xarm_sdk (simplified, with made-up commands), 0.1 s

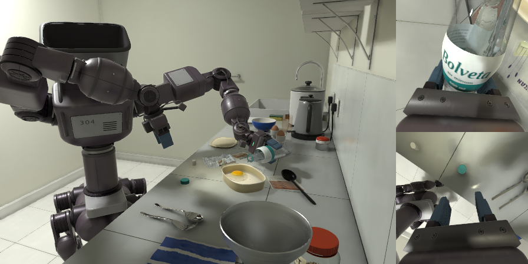R 559 198 173, -1 31 -95, 100 1 -1, 52. L 626 625 80, 88 33 -35, -35 -8 -93, 60. Camera 1452 -59 449, -89 38 -26, 40 92 -2
right.set_servo_cartesian([559.0, 197.9, 173.3, -179.5, -18.1, 90.3])
right.set_gripper_position(467)
left.set_servo_cartesian([625.6, 625.1, 79.6, -110.7, 2.5, -70.3])
left.set_gripper_position(540)

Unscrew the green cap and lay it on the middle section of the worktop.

right.set_servo_cartesian([559.4, 197.8, 172.4, -179.4, -18.2, 90.3])
left.set_servo_cartesian([626.0, 625.1, 84.0, -110.2, 4.1, -70.3])
left.set_gripper_position(513)
